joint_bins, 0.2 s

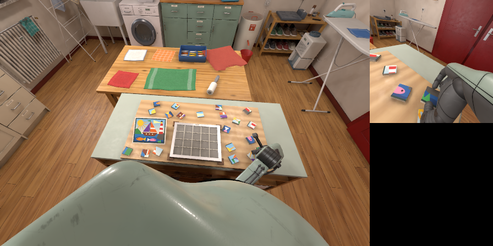R joints 4 3 116 -2 -77 34, 610 -11 55, 18 29 -94, 85 -53 0, 23, tips 23 26 129, 22 85 131, 8 52 77, -14 50 69. Torso joints 627. Base. Head 46 55. Camera 80 51 796, 39 41 -82, 72 -69 0

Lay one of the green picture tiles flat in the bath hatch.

130 119 139 159 124 86 19 128 128 128 128 128 128 128 128 128 128 128 128 128 128 128 128 128 128
